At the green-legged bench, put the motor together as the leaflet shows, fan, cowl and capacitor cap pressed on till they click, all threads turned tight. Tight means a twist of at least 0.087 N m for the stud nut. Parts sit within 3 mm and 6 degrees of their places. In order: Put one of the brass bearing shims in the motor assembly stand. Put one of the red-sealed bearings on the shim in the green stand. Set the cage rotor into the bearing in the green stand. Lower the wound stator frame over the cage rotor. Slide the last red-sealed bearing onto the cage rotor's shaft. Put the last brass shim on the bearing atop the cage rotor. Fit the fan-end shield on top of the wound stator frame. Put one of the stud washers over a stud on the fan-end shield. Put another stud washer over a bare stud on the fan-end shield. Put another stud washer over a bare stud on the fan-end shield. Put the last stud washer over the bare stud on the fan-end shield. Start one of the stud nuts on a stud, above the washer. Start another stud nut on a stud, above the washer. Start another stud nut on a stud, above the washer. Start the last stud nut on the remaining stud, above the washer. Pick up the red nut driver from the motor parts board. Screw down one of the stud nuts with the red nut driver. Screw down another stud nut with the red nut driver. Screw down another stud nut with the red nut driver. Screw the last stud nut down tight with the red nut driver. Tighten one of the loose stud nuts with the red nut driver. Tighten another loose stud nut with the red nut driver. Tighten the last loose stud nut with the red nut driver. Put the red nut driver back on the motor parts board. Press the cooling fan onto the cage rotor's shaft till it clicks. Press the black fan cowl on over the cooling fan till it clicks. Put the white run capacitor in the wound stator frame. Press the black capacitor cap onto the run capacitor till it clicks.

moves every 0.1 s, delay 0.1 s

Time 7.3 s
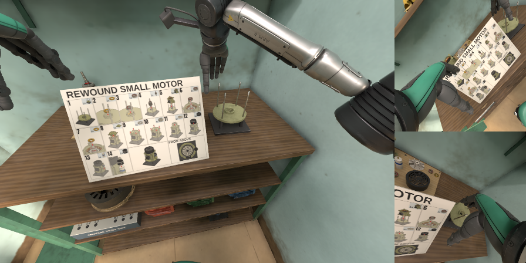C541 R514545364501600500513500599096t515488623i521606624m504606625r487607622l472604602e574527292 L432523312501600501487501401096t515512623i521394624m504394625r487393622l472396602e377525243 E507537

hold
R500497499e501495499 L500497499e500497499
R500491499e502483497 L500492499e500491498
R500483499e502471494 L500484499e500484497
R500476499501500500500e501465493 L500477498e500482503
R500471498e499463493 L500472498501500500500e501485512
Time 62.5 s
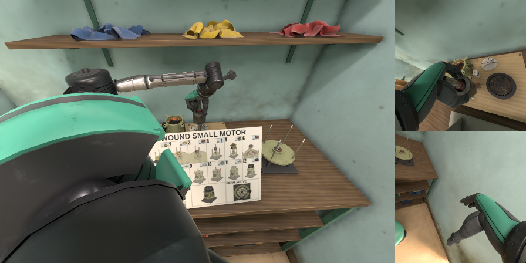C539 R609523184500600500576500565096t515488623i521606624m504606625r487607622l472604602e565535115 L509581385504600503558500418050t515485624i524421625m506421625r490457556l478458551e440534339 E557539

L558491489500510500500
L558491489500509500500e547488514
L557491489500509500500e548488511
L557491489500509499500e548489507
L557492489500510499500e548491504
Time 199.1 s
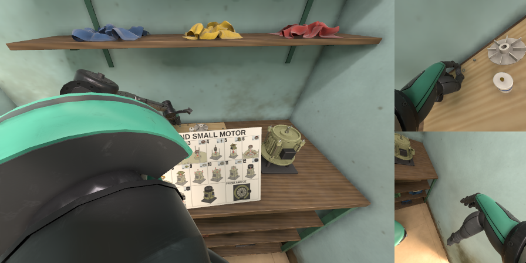C539 R609524184500600500576500565096t515488623i521606624m504606625r487607622l472604602e565536116 L471632424501600500505500400000t533422594i529390621m505460564r490462559l478463555e437537338 E557539

hold
L499504501
L499509503
L499513503
L500513502
L500510501
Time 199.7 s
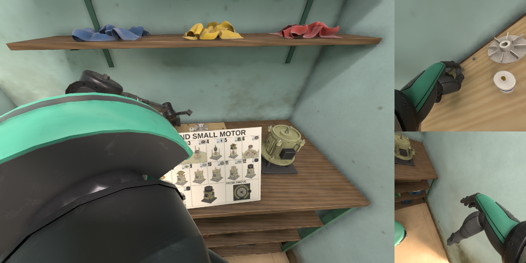C539 R609524184500600500576500565096t515488623i521606624m504606625r487607622l472604602e565536116 L471635425500600499505499400000t533422594i529390621m505460564r490462559l478463555e439538339 E557539

L500507500
L499503500
L500502500
hold
hold
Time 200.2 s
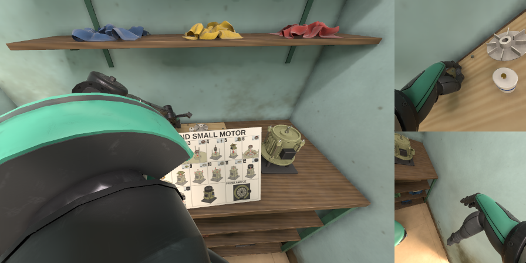C539 R609524184500600500576500565096t515488623i521606624m504606625r487607622l472604602e565536116 L471638425500600500505500400000t533422594i529390621m505460564r490462559l478463555e441539340 E557539

hold
L500501498i500500501
L501501494
L501502490
L501502488
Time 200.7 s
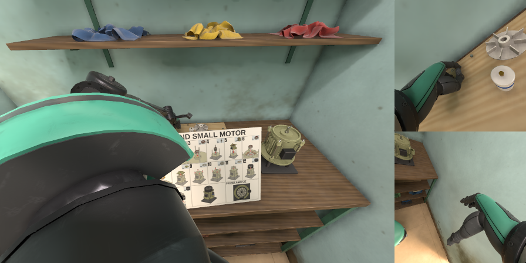C539 R609524184500600500576500565096t515488623i521606624m504606625r487607622l472604602e565536116 L471638424500600500505500400000t533422594i529388621m505460564r490462559l478463555e440539340 E557539

L501502486i499504501
L501503486
L501503486
L501503486i500503501
L501503486i500504502
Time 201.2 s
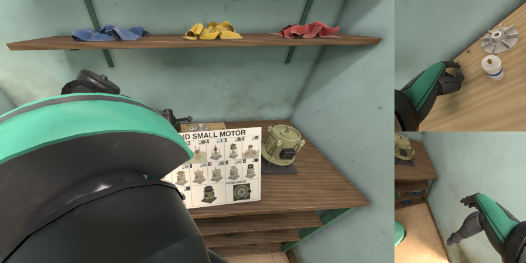C539 R609524184500600500576500565096t515488623i521606624m504606625r487607622l472604602e565536116 L471639418500600501505500400000t533422594i529387620m505460564r490462559l478463555e437537338 E557539

L501503488i500506502
L500503490
L500503493499500501500
L500503496i500508503
hold
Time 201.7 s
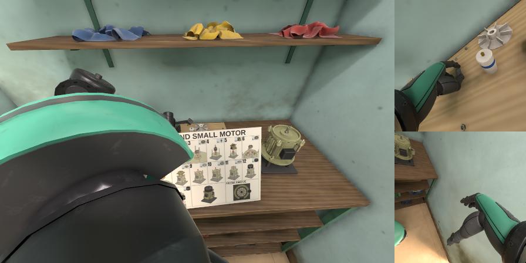C539 R609524184500600500576500565096t515488623i521606624m504606625r487607622l472604602e565536116 L472639414500600501505501400000t533422594i529387620m505460564r490462559l478463555e435536337 E557539

L500503498
Li499510503
Li499510504
L500498500500500500500i499511504
L500495499499500500500i499511504
L498491502i499509503
L497487508i500505501
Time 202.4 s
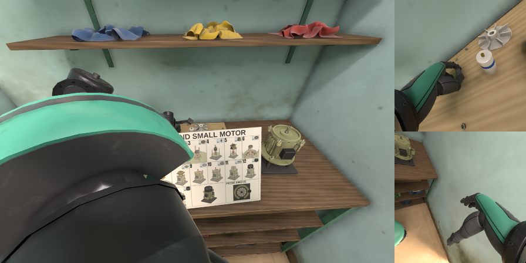C539 R609524184500600500576500565096t515488623i521606624m504606625r487607622l472604602e565536116 L472638413500600502506502400000t533422594i528395623m505460564r490462559l478463555e434536336 E557539

L496486514499500500500i500497499
L495489517i501493498
L495493517i501492498
L496496514
L497497510i500498499
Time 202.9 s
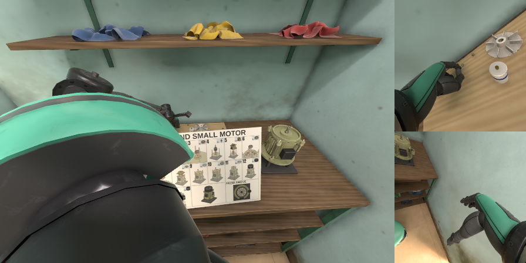C539 R609524184500600500576500565096t515488623i521606624m504606625r487607622l472604602e565536116 L470633420500600500506500400000t533422594i529391622m505460564r490462559l478463555e434535336 E557539

L498498507
L499498504
L499499502
hold
L500500500
hold
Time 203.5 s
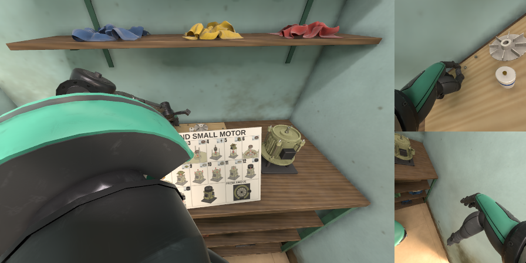C539 R609524184500600500576500565096t515488623i521606624m504606625r487607622l472604602e565536116 L469632423500600500506500400000t533422594i529390621m505460564r490462559l478463555e435536337 E557539

Lt499501502i499500500
Lt498515515i496501501m500500502
Lt493544530i491502502m501499505r500500502l500500501
Lt489572529i491503502m501498507r500499505
Lt486573515i491504501m501499506l500499504
Lt487552501i494503501m500498505
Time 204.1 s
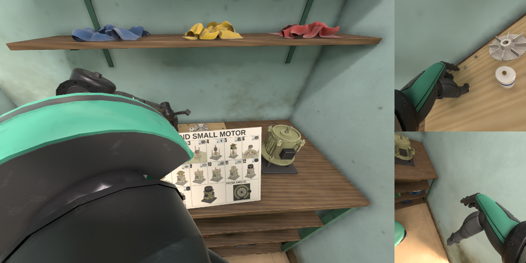C539 R609524184500600500576500565096t515488623i521606624m504606625r487607622l472604602e565536116 L469632423500600500506500400033t526473627i520392623m506458569r490462562l478463556e435536337 E557539

Lt492527495m500498504r500498503l501499503
hold
Lr500499501
Lr500500501
L502499503499499500500t500490502i500505502
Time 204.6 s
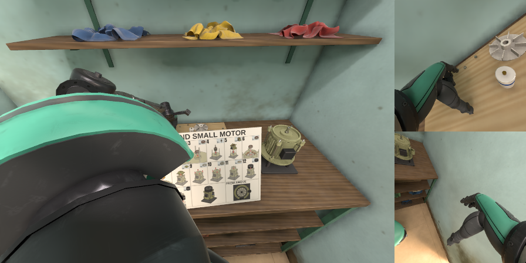C539 R609524184500600500576500565096t515488623i521606624m504606625r487607622l472604602e565536116 L469632423500600500506500400072t515512623i515394624m506456574r490460565l479461559e435536337 E557539

L505499508498497500500t500484502i500511502
L508498515497494500500t500484498i500511501
L510498520496491500500t500488494i500512498
L511498520496491500500t500493493i500510492
L510498517497493499500t500497494i500506495
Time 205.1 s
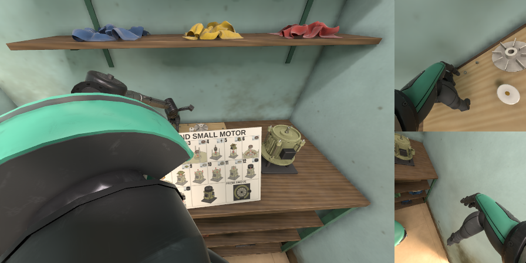C539 R609524184500600500576500565096t515488623i521606624m504606625r487607622l472604602e565536116 L472631429501600495515495401046t515493621i515410624m506456574r490460566l479461559e441538340 E557539

L507498512498495499500t500498498i500503497
L504498508498496500500t500493497i500506501m500500499r500500499l500499499
L502498504t500500499i500502497m500501500r499500500l500499500
L501499502t500496498i500503499m500500499
Lt500493499i500506499m500500497r500499498l500500498
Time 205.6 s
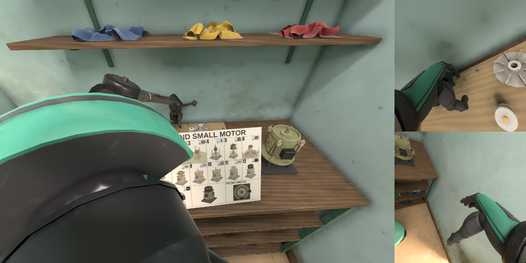C539 R609524184500600500576500565096t515488623i521606624m504606625r487607622l472604602e565536116 L475631433502600491522491403036t515488616i515418619m506457574r490460566l479461559e449541344 E557539

Lt500502500i500498498m500500501r500500501l500500501
Lm500500501r500500501
L500502500
L499507502501499500500
L499513503502499500500
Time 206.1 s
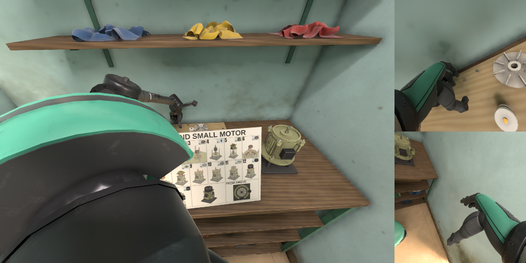C539 R609524184500600500576500565096t515488623i521606624m504606625r487607622l472604602e565536116 L475631433502600492522492403039t515490616i515416616m506457574r490460566l478461560e449541344 E557539

L499516503503499501500
L500515503
L500512501
L500507500
L499503500
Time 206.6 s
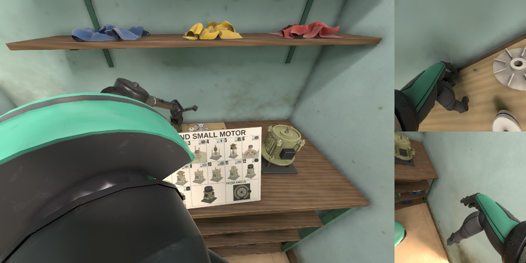C539 R609524184500600500576500565096t515488623i521606624m504606625r487607622l472604602e565536115 L475638435501600495523494403039t515490616i515416616m506456574r490460566l478461560e454545345 E557539

hold
L500501500
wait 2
L500501498i499499501
L501501495
L502501491
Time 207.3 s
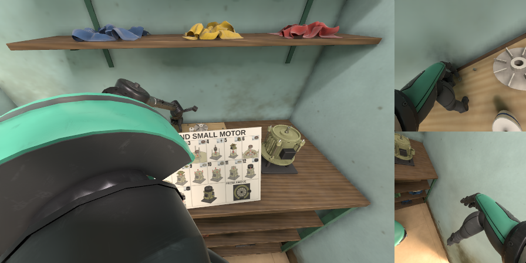C539 R609524184500600500576500565096t515488623i521606624m504606625r487607622l472604602e565536116 L475639435501600495523495403039t515490616i515416616m506456574r490460566l478461560e454545345 E557539

L502502488
L502502487i500503500
L502501487i501505500
L503501487
L504501487i501505500
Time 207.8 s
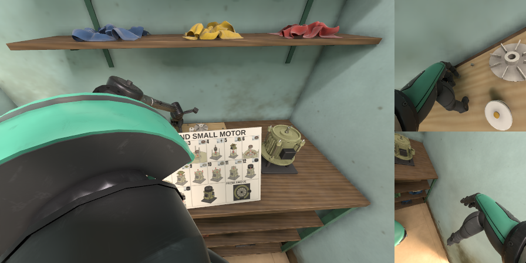C539 R609524184500600500576500565096t515488623i521606624m504606625r487607622l472604602e565536116 L476638430501600496523496403041t515491616i514413616m506456574r490460566l478461560e449543344 E557539

L504501488
L503501488
L503501488i500503500
L503501489
L502501491
